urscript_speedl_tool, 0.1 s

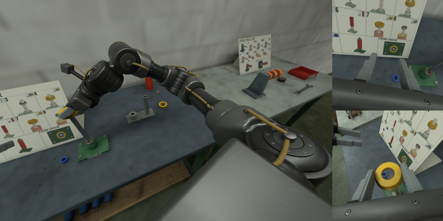R -351 306 325, -83 55 -10, -12 0 99, 50. L -523 354 206, -21 56 80, 97 0 25, 41. Base. Head -39 44. Camera 567, 0 69 72, 100 0 0

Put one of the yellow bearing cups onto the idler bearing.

speedl(in_tool([-0.028, -0.004, 0.014, 0.00, 0.00, 0.00]), a=5) # right
rq_move(162) # right
speedl(in_tool([0.000, 0.000, 0.000, 0.00, 0.00, 0.00]), a=5) # left
rq_move(159) # left
set_base([0.000, 0.000, 0.00])
set_head([0.00, 0.00])
